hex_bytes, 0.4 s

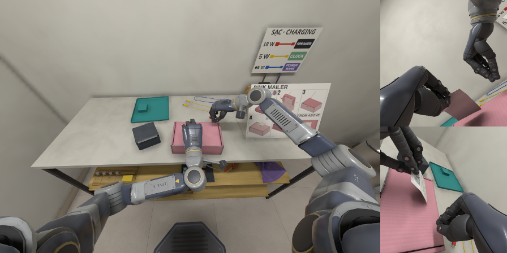R 123 452 472, -15 98 9, -85 -18 50, 0, tips 14 40 125, 21 49 125, 4 50 125, -12 50 121, -27 53 109. L 17 418 392, -10 50 86, -5 86 -50, 0, tips 15 -41 124, 22 -51 126, 4 -52 125, -13 -47 121, -27 -49 109. Base. Camera 590, 0 73 69, 100 0 0

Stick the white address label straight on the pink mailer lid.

7FC7FC801800800800FFF8008008008008008008008008008008008008008008009AE7B982D80588988CFFE800800800800800800800800800800800800800800800800800800
